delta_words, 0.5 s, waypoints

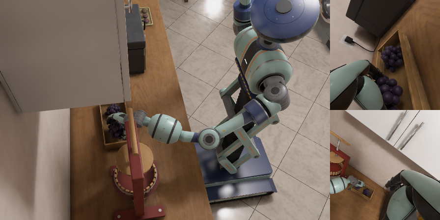R 240 716 1060, 0 100 0, -99 0 -17, 96, tips 15 -12 123, 21 106 124, 4 106 125, -13 107 122. L -176 1395 877, -33 93 -18, 59 6 -80, 96, tips 15 11 123, 21 -102 125, 4 -99 126, -13 -99 121. Camera 1450, 4 81 58, 100 -4 0

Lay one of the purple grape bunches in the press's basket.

R right 2 tipaway 0 L right 62 up 73 near 35 tipnear 4 cw 3 tipleft 6 close 15t501457503i499520504m500511500r500500500
